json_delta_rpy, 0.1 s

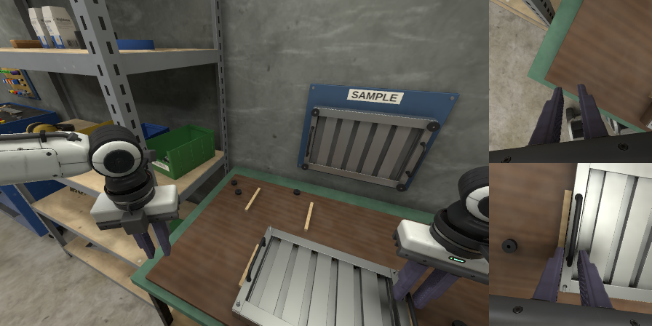R 254 -392 79, -1 1 -100, 65 76 0, 22. L 467 82 118, 8 -1 -100, -8 -100 0, 22. Base. Camera 156 -25 505, 82 -24 -52, -28 -96 0

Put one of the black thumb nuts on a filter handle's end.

{"right": {"position": {"x": 0.0, "y": 0.0, "z": 8.0}}}
